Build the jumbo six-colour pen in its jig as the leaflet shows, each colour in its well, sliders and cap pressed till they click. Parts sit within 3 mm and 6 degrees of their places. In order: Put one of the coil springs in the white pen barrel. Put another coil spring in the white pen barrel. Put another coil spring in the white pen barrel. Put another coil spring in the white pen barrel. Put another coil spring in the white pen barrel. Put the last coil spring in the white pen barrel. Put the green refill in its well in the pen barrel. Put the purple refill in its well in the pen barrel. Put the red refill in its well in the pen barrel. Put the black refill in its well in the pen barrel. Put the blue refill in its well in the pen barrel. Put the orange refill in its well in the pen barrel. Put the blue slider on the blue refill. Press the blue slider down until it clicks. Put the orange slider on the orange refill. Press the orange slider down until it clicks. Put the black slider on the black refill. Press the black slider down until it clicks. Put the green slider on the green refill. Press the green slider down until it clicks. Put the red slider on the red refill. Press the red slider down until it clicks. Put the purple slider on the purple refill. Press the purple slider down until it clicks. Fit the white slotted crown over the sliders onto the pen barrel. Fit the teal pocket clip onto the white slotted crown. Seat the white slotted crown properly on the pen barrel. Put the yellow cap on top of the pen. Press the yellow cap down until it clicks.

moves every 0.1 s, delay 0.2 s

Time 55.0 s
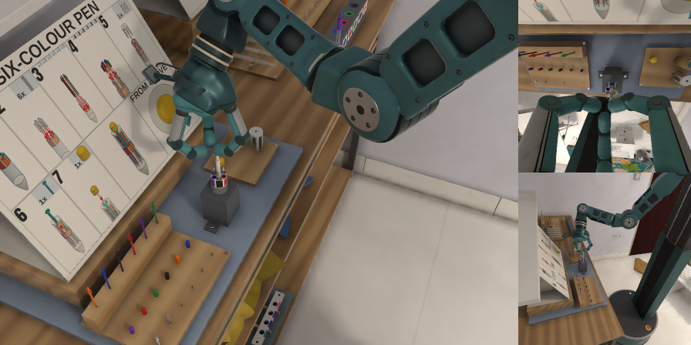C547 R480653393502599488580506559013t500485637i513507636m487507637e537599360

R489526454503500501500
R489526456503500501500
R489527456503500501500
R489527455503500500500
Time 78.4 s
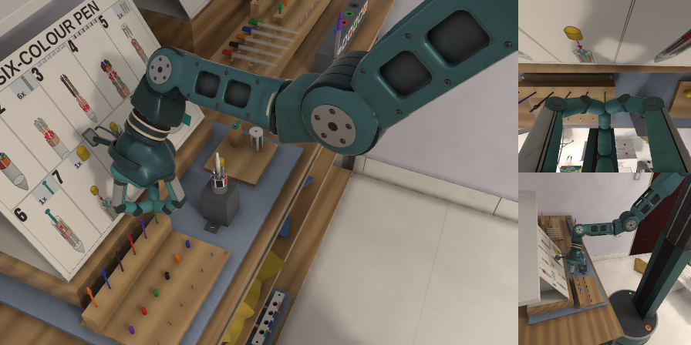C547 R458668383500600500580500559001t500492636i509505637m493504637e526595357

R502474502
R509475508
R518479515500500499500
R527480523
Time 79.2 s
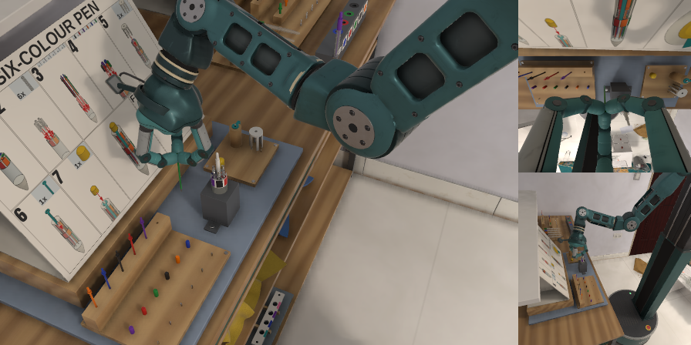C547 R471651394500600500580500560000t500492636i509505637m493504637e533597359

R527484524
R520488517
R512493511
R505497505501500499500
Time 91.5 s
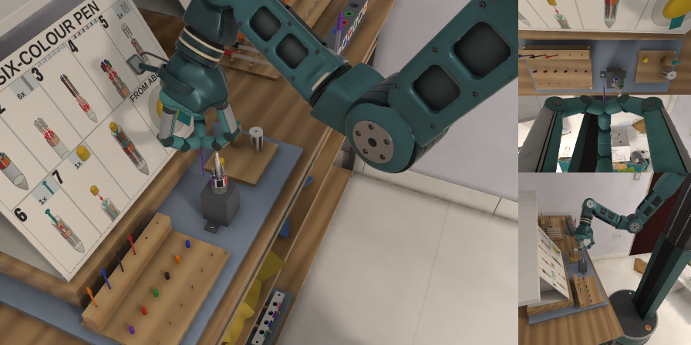C547 R480642392501600501580499560001t500492636i508504637m493504637e539600357

R505501509
R503503504
R501505501i487493489
R500509499
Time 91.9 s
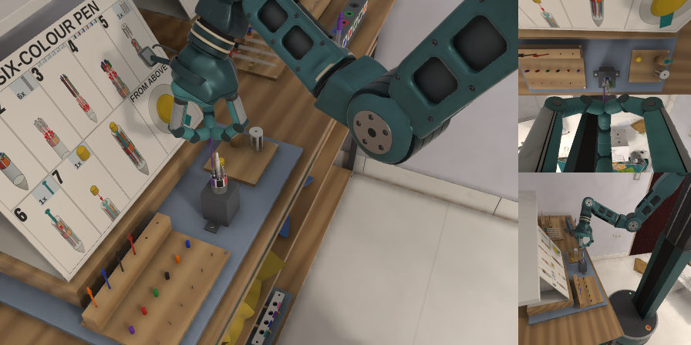C547 R482643397501600501580499560001t500492636i508504637m493504637e539600359

R500512499
R500512500
R500510500
R500506500
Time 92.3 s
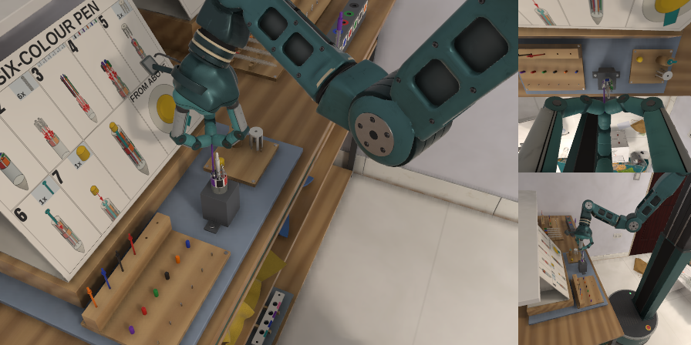C547 R482647396501600501580499559001t500492636i508504637m493504637e540600359

hold
hold
hold
R500504500
R500508500
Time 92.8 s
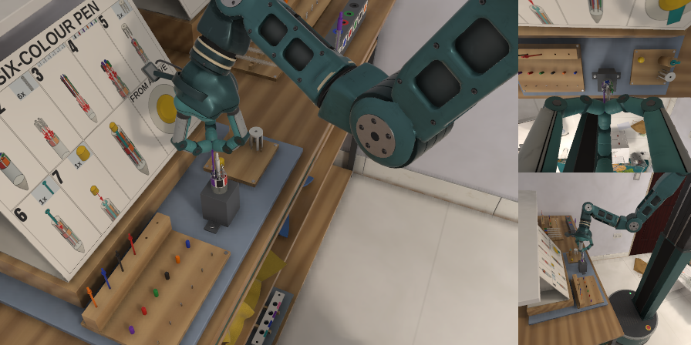C547 R482649396501600501580499559001t500492636i508504637m493504637e540600358

R498510499
R497510499
R498511499
R499512500t500508495i487493488m513494490
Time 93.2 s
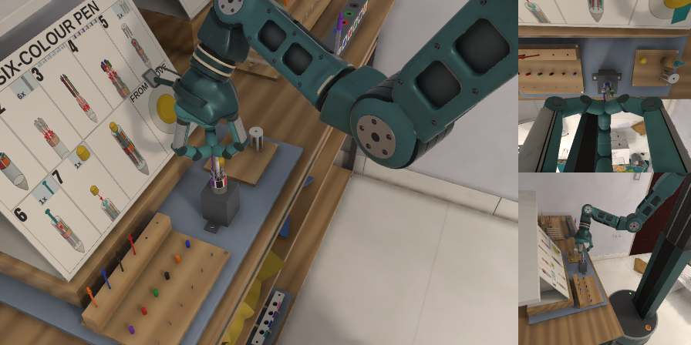C547 R482652396501600501580499559001t500492636i508504637m493504637e540600358

R500512499
R500509500
R500505500
hold
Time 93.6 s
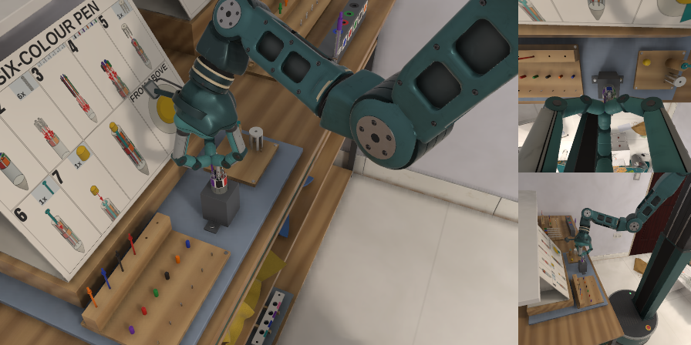C547 R481657396501600501580499559001t500492637i508504637m493504637e540600358

hold
hold
hold
hold
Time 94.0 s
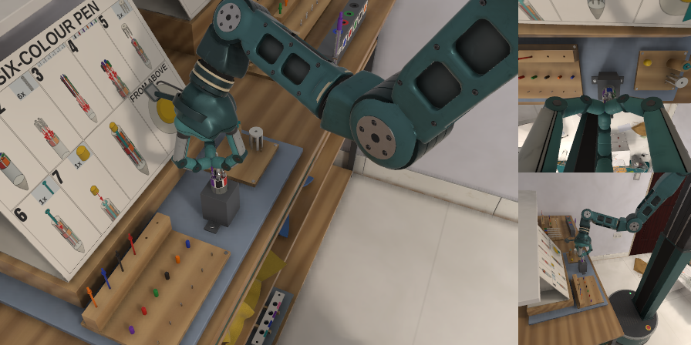C547 R481658396501600501580499560001t500492637i508504637m493504637e540600358

hold
hold
hold
hold
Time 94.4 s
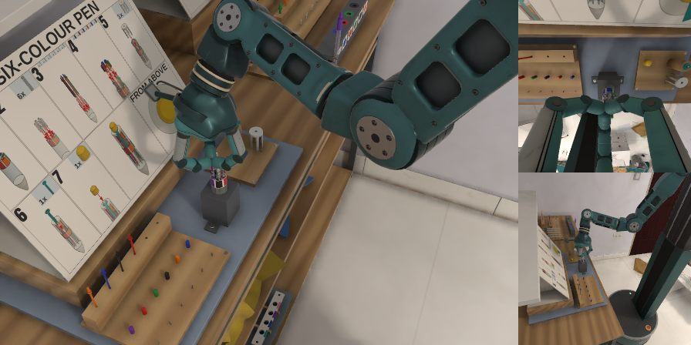C547 R481658396501600501580499559001t500492637i508504637m493504637e540600358

Ri486494488m513494490
Ri486494488m513494490
Rt500506496i489495491m510495493
Rt500502499i496498498m504498498
Rt500499500i501500500m499500500
Rt500498500i501501500m499501500
Rt500497500i502501500m498501500
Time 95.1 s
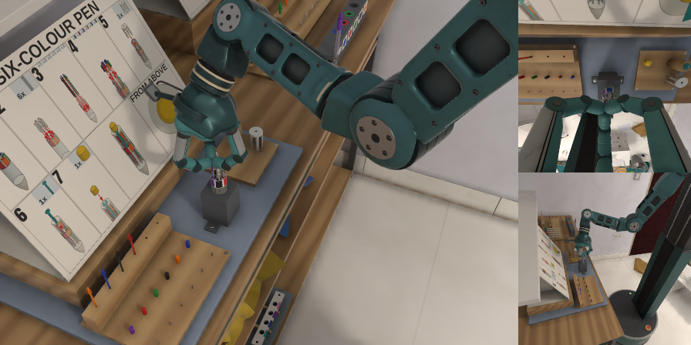C547 R481658396501600501580499559001t500491637i508504637m493504637e540600358

Rt500497500i503502500m497502500
Rt500495500i505503500m495503500
hold
hold
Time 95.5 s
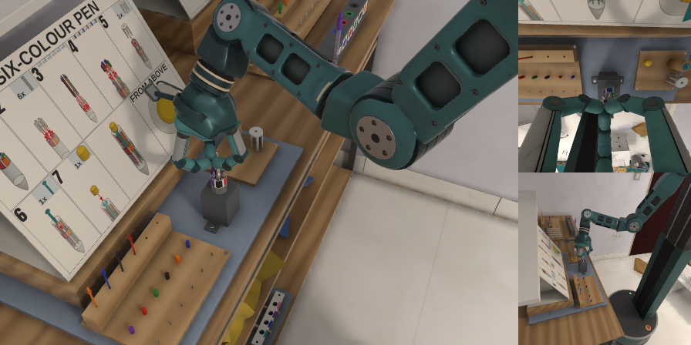C547 R481658396501600501580499559006t500488637i510506637m490506637e540600358

hold
R499500499
R496501496500501500500
R492502492500503500500
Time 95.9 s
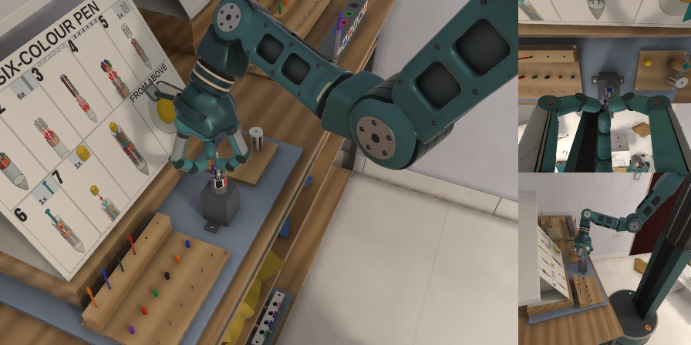C547 R481658396501600501580499559014t500485637i513508637m487508637e540600358

R485503485500505500500
R477505478500507500500
R470507472500510501500
R466507469500511501500
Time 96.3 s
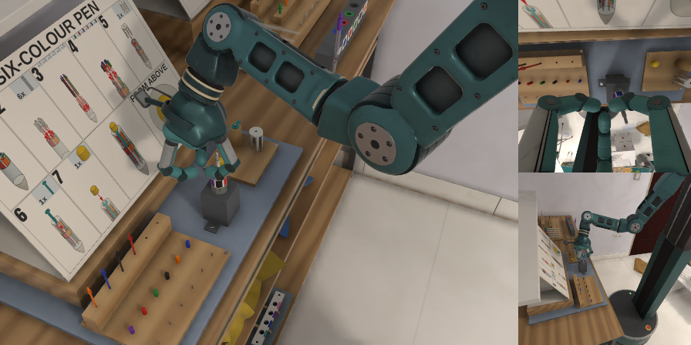C547 R475659390501600501584499554014t500485637i513508637m487508637e538601355

R465507467500512501500
R465507468500512501500
R469507470499510501500
R474506475499508501500
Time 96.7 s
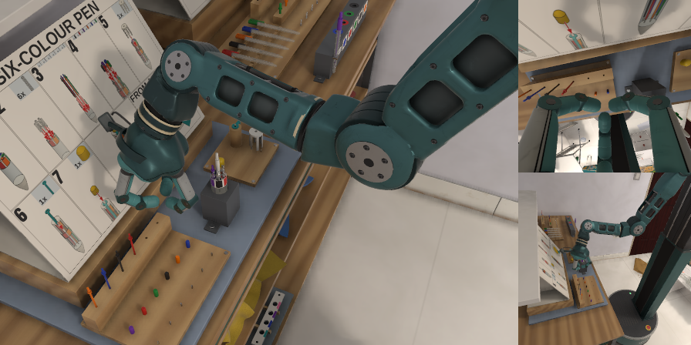C547 R462662378501600500592499540014t500485637i513508637m487508637e535601351

R482504483500506501500
R489503489500504501500
R495501495
R498500499
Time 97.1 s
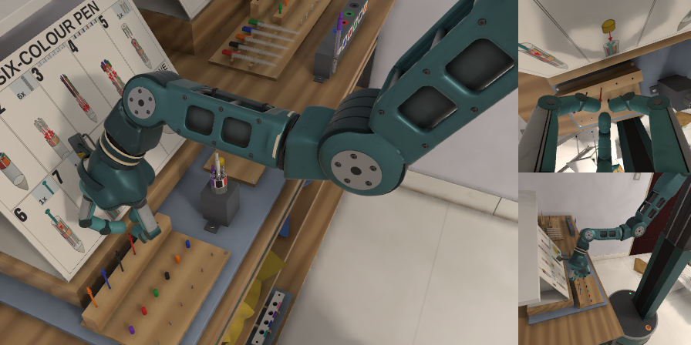C547 R452665368500600500596500530014t500485637i513508637m487508637e529599347

hold
hold
R501504500
R501509500
R501511500
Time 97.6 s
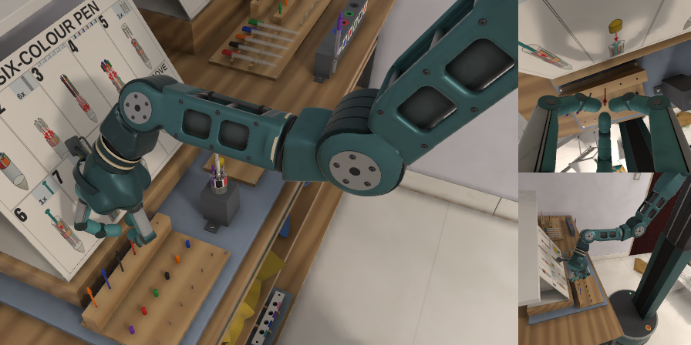C547 R451665367500600500596500529014t500485637i513508637m487508637e529599347

R500509501
hold
R500502500
hold
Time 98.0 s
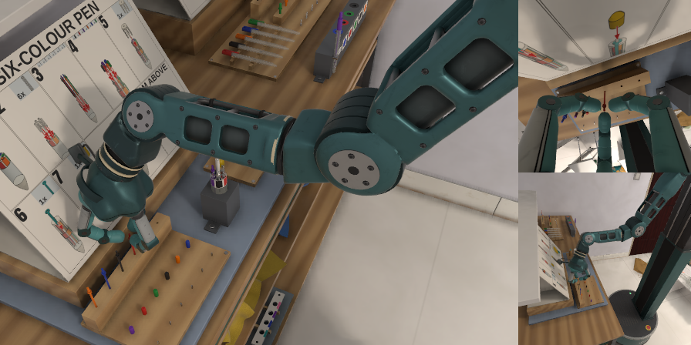C547 R452669367500600500596500529014t500485637i513508637m487508637e528599347

Rt500506500i495497500m505497500
hold
hold
Rt500505499i495497499m505497499
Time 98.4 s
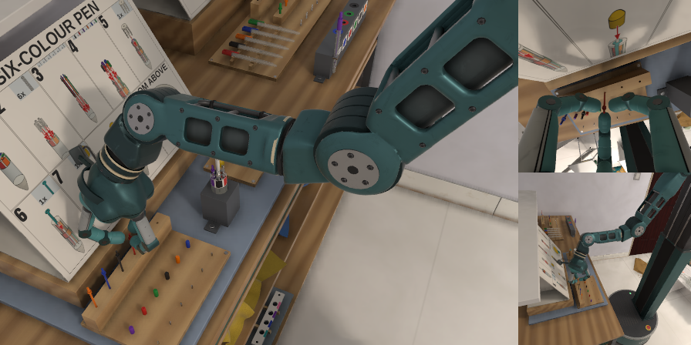C547 R452669367500600500596500529010t500487637i512507637m488507637e528599347

Rt500505499i495497499m505497499
Rt500501499i498499498m502499498
R500500500t500502498i495497496m505497496
Rt500502497i495497495m505497495
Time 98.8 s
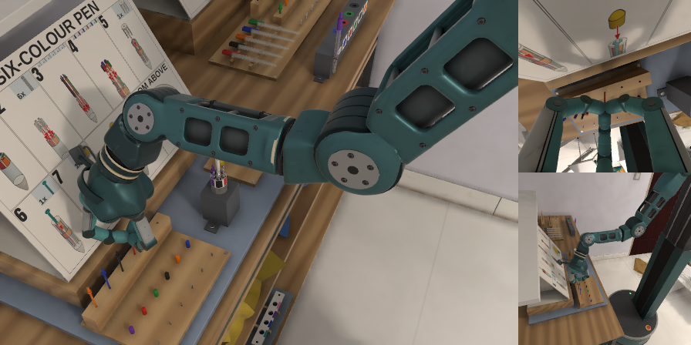C547 R452669367500600500596501529001t500492637i508504638m492504638e528599347

Rt500503497
Ri494497495m506497495
Rt500504497i493496495m507496495
Ri493496494m507496494
R500497500t500505497i492495494m508495494
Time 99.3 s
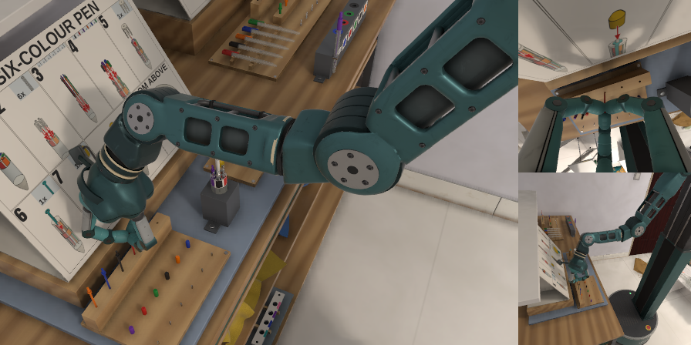C547 R452669367500600500596500529001t500492636i508504637m492504637e528599347

R500492500t500506496i491495493m509495493
R500484500m509495492
R500476500t500506495i490494492m510494492
R505474504500498500500
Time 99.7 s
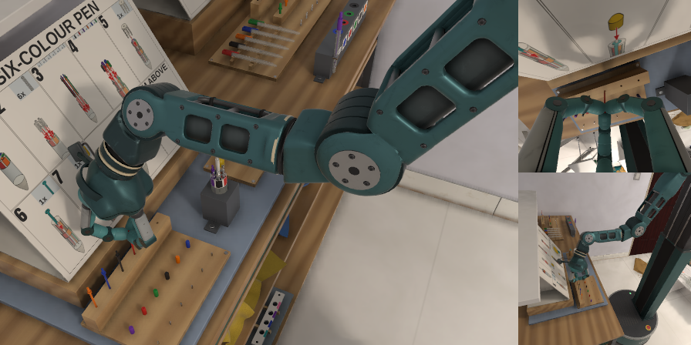C547 R452666367500600500596500529001t500492636i508504637m492504637e529599347

R513477510500495499500t500507494i489494490m511494490
R523480517500492499500
R530480523500489499500
R535479527500488499500
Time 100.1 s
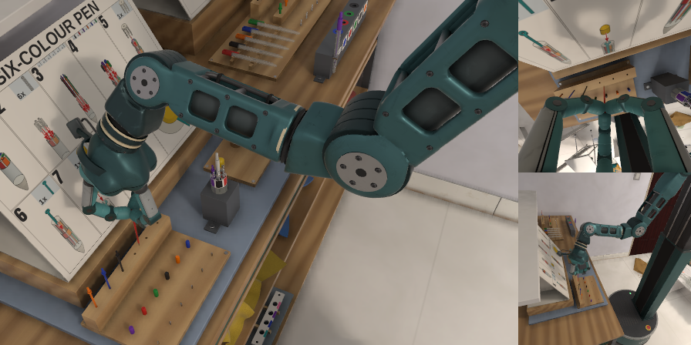C547 R455656370500600500594500534001t500492636i508504637m492504637e531600347

R536479528500487499500
R534480526500488499500
R531482524500489499500
R525486519500491499500
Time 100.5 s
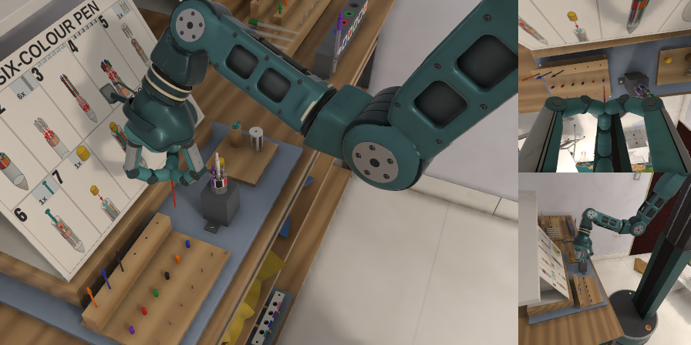C547 R470647382500600500587500550001t500492636i508504636m492504636e537601351

R516491512500494499500
R508495506
R503498503
hold
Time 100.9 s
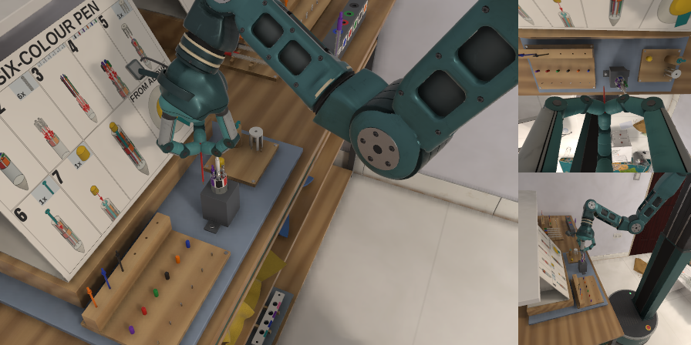C547 R480642389501600500580499559001t500492636i508504636m492504636e540601355

hold
hold
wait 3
R502500503
R506500507
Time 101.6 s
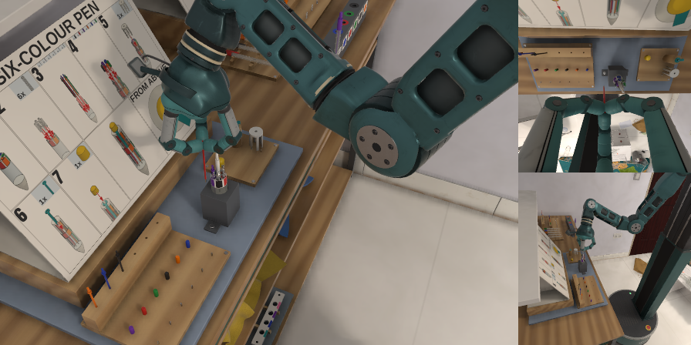C547 R480642389501600500580499559001t500492636i508504636m492504636e539601355

R511500513
R514500517
R512501516t500508494i488493490m512493490
R508502511
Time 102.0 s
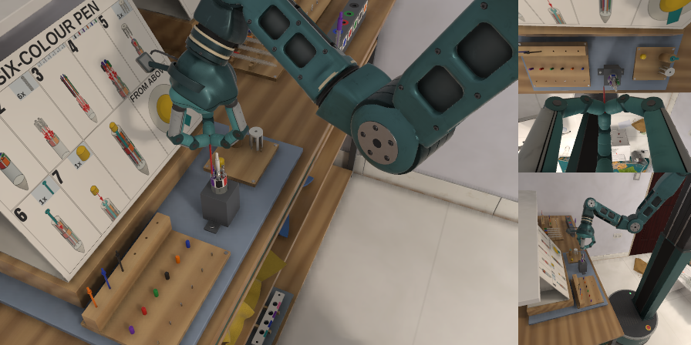C547 R483642394501600500580499559001t500492636i508504636m492504636e540601358

R504504505
R501506501
R501509499
R501512499
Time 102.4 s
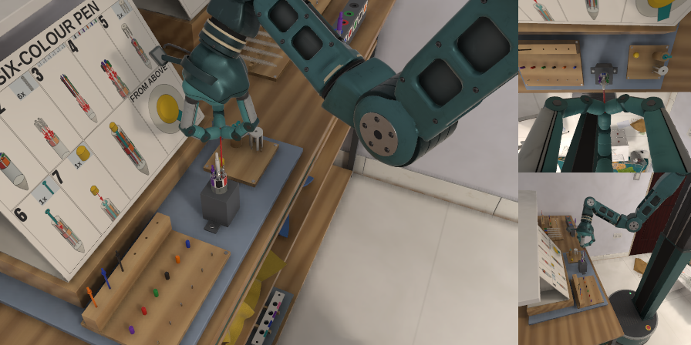C547 R486644397501600500580499559001t500492636i508504636m492504637e541600359

R501516499
R501519499
R498509501
hold
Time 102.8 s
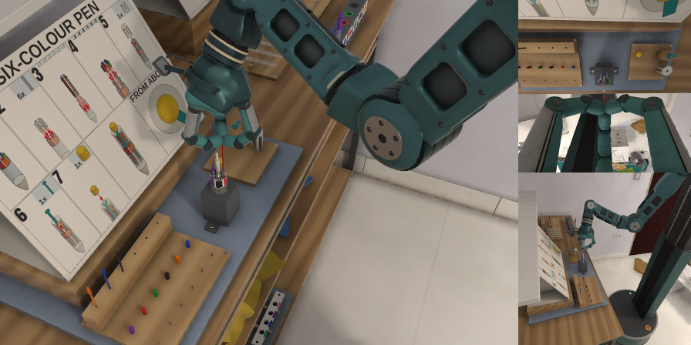C547 R486648397501600500581499559001t500492636i508504636m492504636e542601358

hold
hold
hold
hold
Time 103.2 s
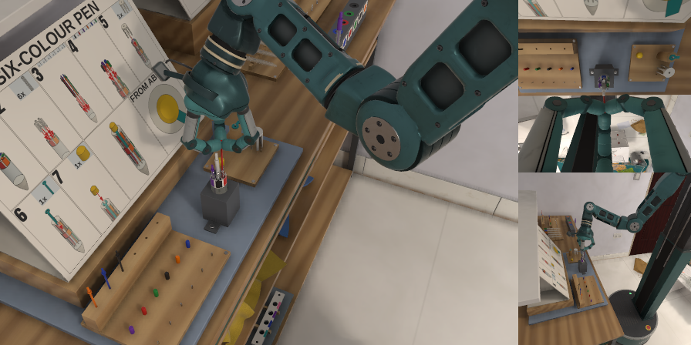C547 R486649397501600500580499559001t500492636i508504636m492504636e542601358

hold
R500504500
R501508500
R501510499
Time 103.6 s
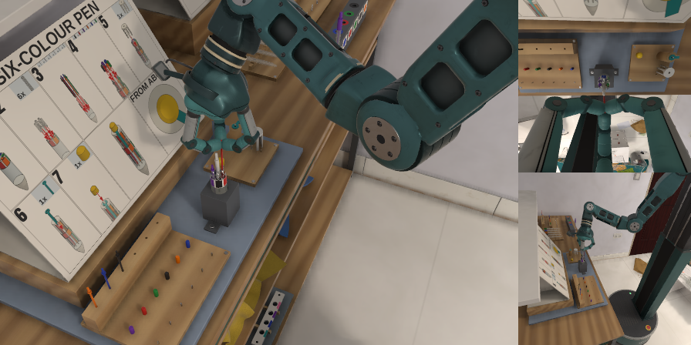C547 R486650397501600500580499559001t500492636i508504636m492504636e542601358

R500510498
R500511498
R500513500
R500512500
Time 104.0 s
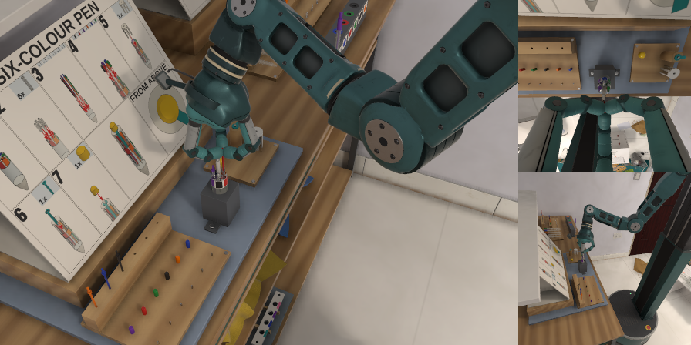C547 R486653397501600500581499559001t500492636i508504636m492504636e542601357

R500509500
hold
hold
hold
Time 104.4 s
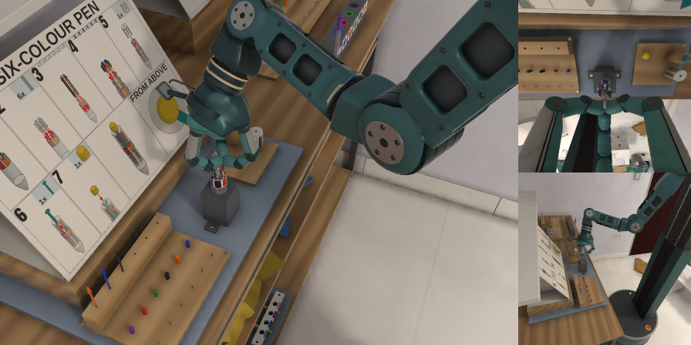C547 R486658397501600500581499559001t500492636i508504636m492504636e543601357

Rt500504497i494496495m506496495
Rt500500499i499500500m501500500
Rt500499500i501500500m499500500
Rt500498500i502501500m498501500
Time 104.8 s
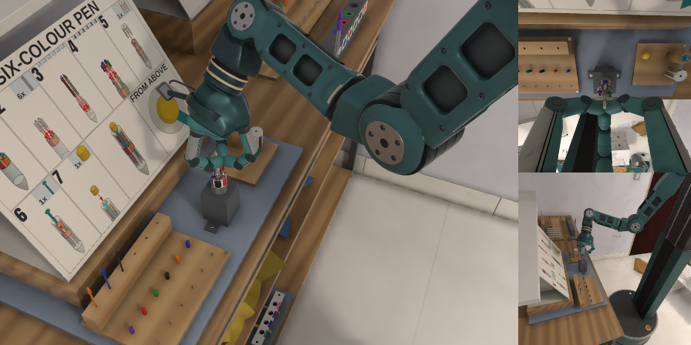C547 R486658397501600500581499559001t500492636i508504636m492504637e543601357

Rt500497500i503502500m497502500
Rt500497500i503502500m497502500
Rt500496500i504502500m496502500
Rt500496501
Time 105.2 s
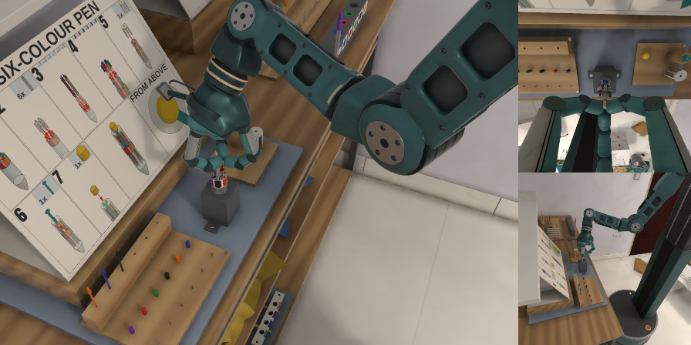C547 R486658397501600500581499559006t500489636i510506636m490506637e543601357

hold
hold
R501498498
R503494495
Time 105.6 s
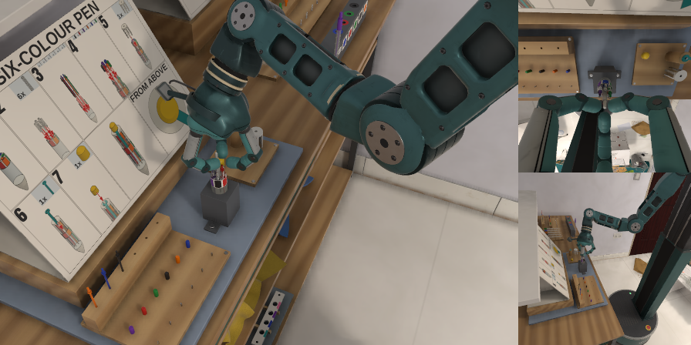C547 R486658397501600500581499559013t500485637i513507636m487507637e543601357

R504490490
R502487485
R494488481
R484494477
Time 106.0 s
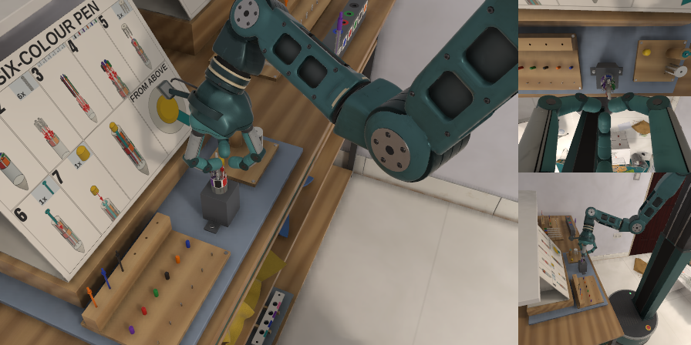C547 R487655394501600501581499559013t500485637i513507636m487507637e544602355

R473501475
R466507472
R462511471500500501500
R461514470
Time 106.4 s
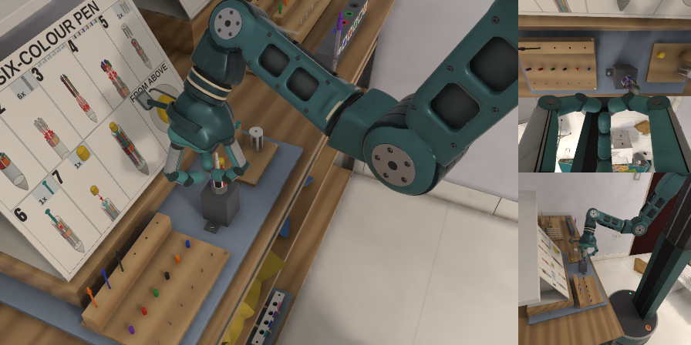C547 R477654382502600501580498559013t500485637i513507636m487507637e541603351

R461515471
R461515471
R463514472499500501500
R467513475
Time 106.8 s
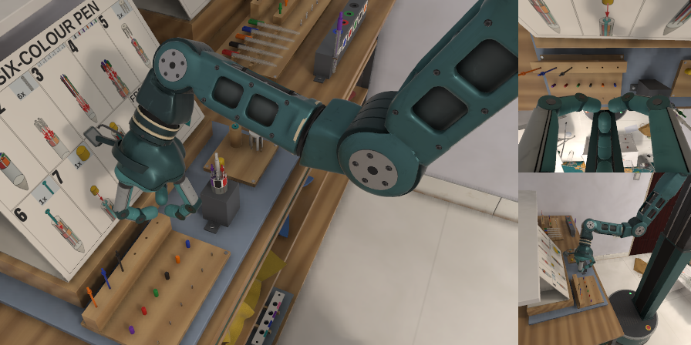C547 R460660369501600501580499559013t500485637i513507636m487507637e532600348

R474510481
R483506488
R491503494
R497501497
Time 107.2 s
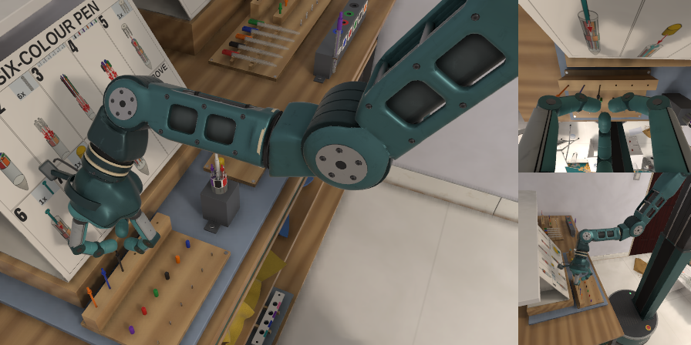C547 R449665360501600500580499559013t500485637i513507636m487507637e524596347

hold
hold
hold
R500504501
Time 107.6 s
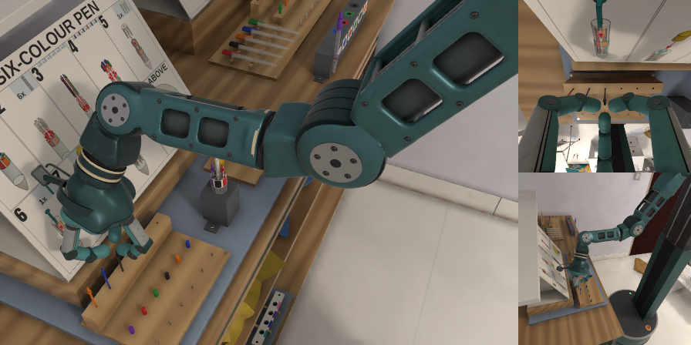C547 R448665359500600500581500559013t500485637i513507636m487507637e523596347

R500508501
R500510501
R500510500
R500506500
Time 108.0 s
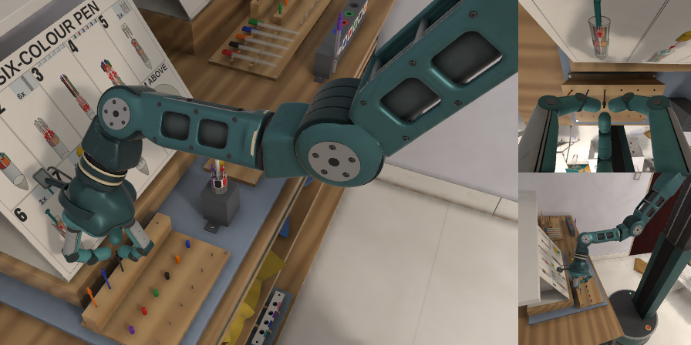C547 R448668359500600500581500559013t500485637i513507636m487507637e523596348

R500502500
hold
Rt500503500i498499500m503499500
Rt500506500i496497500m504497500
hold
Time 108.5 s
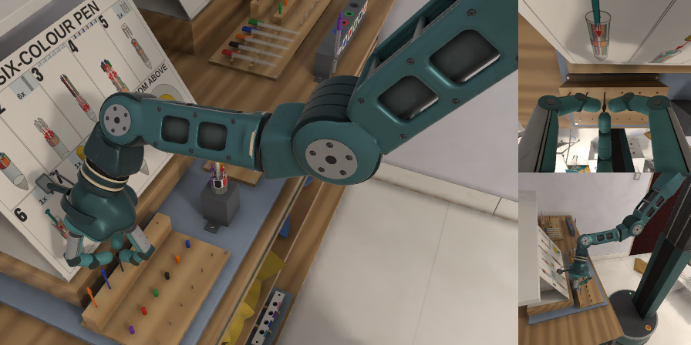C547 R448669359500600500580500559013t500485637i513507636m487507637e522595348

Rt500505500i496497500m505497500
Rt500505500i495497500m505497500
Rt500505500
Rt500501499i499499499m501499499
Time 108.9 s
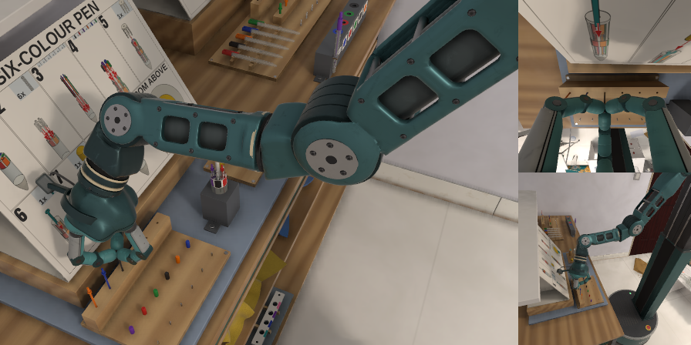C547 R448669360500600500580500559001t500492637i508505637m492505637e522596348

Rt500504496i495497495m506497495
Rt500507493i490494490m510494490
Rt500509493i488493489m513493489
hold
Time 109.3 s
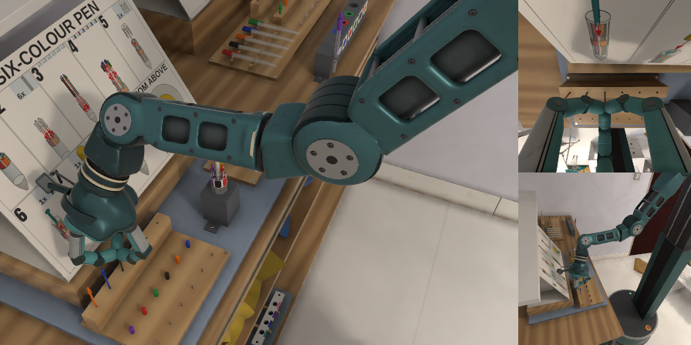C547 R448669359500600500580500559000t500493637i508505637m492504637e522596348

Rt500507494i489494491m511494491
Rt500506495i491495492m509495492
hold
R500499500
R500494500
R500488500
R500479500
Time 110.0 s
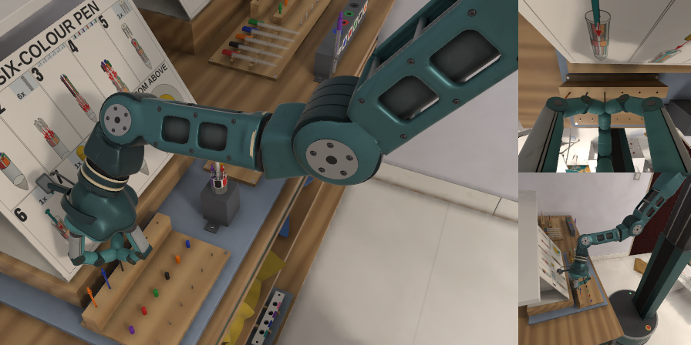C547 R448669359500600500580500559000t500493637i508505637m492505637e523596348

R501474501500502500500
R506477506500508500500
R511484511500515500500
R514488515500518500500i490495492m510494492
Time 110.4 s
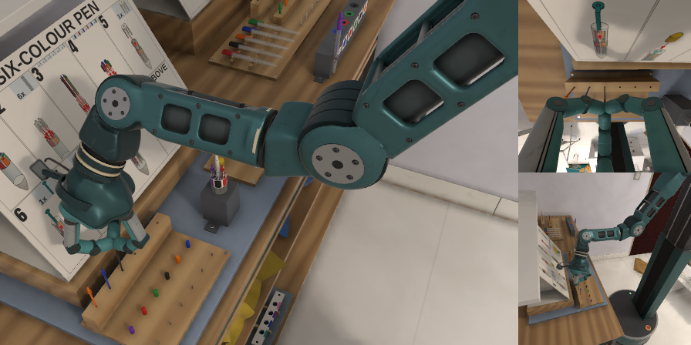C547 R448661360500600500581500558000t500493637i508505637m492505637e524597347

R516488517500518500500i491495492
R517489517500518499500m510495492
R517490517500519499500
R517490518500519499500
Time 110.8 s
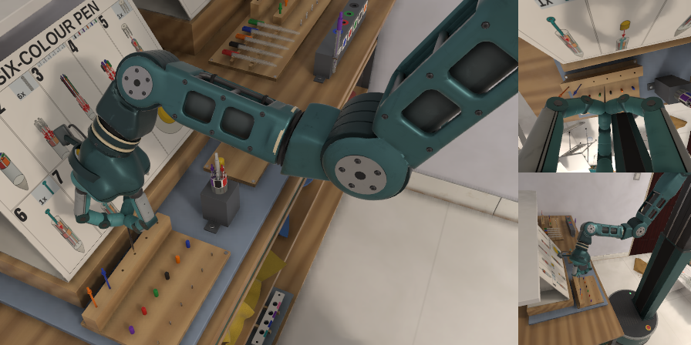C547 R455654367500600500594500534000t500493637i508505637m492505637e533601346

R517490518500518500500
R517490518501518500500
R517490518501518499500
R517490518500518499500
